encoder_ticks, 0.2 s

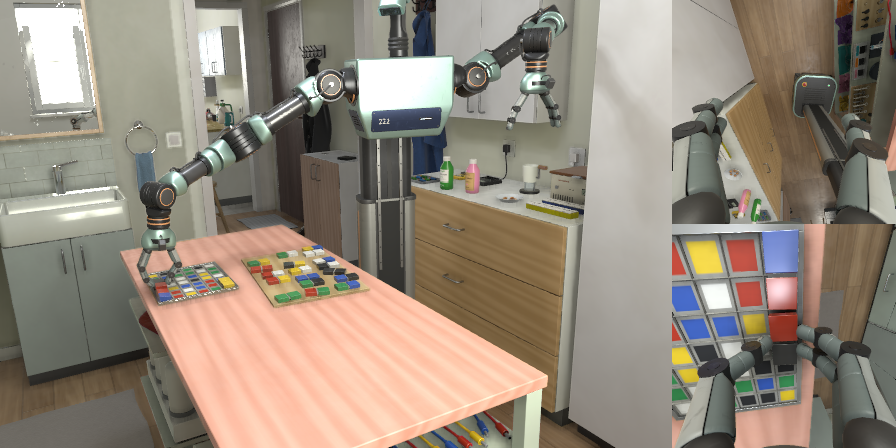R joints 8 62 38 63 -68 30, 312 -779 34, 2 -10 -100, 24 -97 10, 25, tips 0 -21 145, 12 21 147, -12 21 147. L joints 12 121 139 -60 77 -48, 314 325 392, 0 0 -100, 0 -100 0, 126, tips 0 75 145, 12 -74 147, -12 -74 147. Torso joints 820. Base. Camera 1838 -603 564, -94 20 -26, 22 98 -4
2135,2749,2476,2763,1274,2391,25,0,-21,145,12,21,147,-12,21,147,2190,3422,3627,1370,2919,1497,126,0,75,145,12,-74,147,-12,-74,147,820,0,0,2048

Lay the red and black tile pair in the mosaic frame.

2124,2750,2486,2765,1280,2393,11,0,-13,143,12,14,145,-12,15,145,2194,3416,3629,1367,2925,1501,126,0,75,145,12,-74,147,-12,-74,147,820,0,0,2048
